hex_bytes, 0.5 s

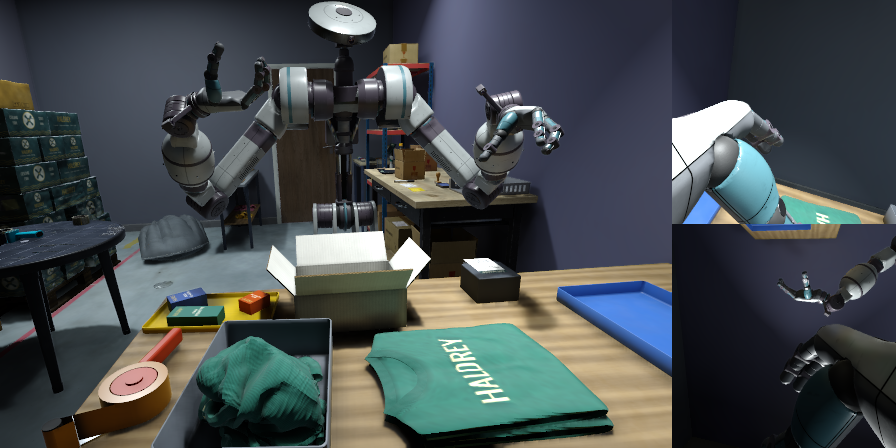R -214 -152 891, 41 -77 -50, 91 38 15, 70, tips 22 13 153, 30 103 154, 6 104 154. L 403 62 854, -53 65 -55, -54 25 80, 119, tips 21 13 152, 30 -130 154, 6 -130 154. Base. Camera 473, -1 26 97, 100 3 0

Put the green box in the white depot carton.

A106EC825A15B0CAD5687800800800800800800800800800800800800800800800000800800800800800800800800800800800800
